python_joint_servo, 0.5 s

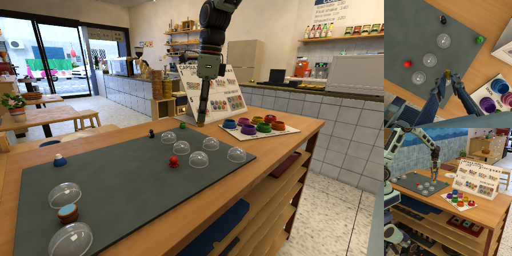R joints 19 27 7 102 2 47 -57, 524 -94 112, 8 7 -99, 68 -73 0, 15. Torso joints 346. Base. Camera 135 304 272, 69 -63 -35, -67 -74 1
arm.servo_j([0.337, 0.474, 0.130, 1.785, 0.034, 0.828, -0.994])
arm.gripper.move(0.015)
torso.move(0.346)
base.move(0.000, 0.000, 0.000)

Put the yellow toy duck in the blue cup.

arm.servo_j([0.341, 0.545, 0.006, 1.652, 0.050, 0.890, -0.734])
arm.gripper.move(0.011)
